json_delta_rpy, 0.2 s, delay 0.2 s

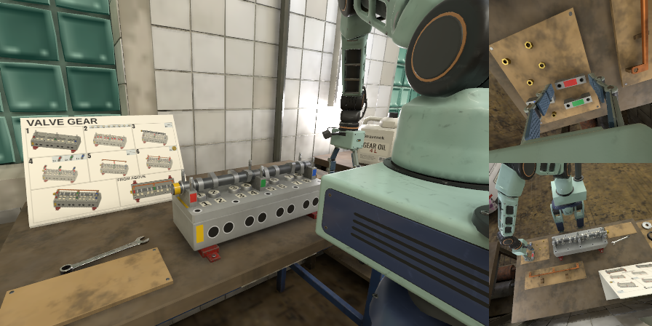R 444 -372 869, 1 0 -100, 100 -8 1, 84. Base. Camera -89 393 1159, 81 -52 -27, -53 -85 2

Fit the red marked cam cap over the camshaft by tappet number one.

{"arm": {"position": {"x": -0.2, "y": 0.3, "z": -1.5}, "rotation": {"roll": 0.2, "pitch": 0.0, "yaw": 0.0}, "grip": 0.46}}
